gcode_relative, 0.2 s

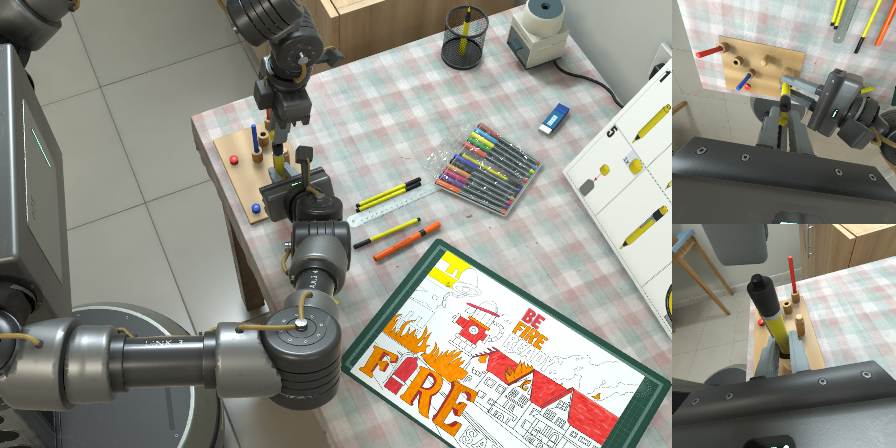R 482 115 831, -17 85 -50, 98 20 0, 15. L 485 118 944, -17 -2 -99, 15 -99 0, 15. Base. Camera 398 -760 2107, 10 51 -86, 98 -20 0

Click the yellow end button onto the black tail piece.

T1 G91 G1 X0.0 Y0.0 Z0.0 A0.0 B0.0 C0.0 S0.0
T2 G91 G1 X2.4 Y0.1 Z-6.1 A0.0 B0.0 C0.0 S0.0
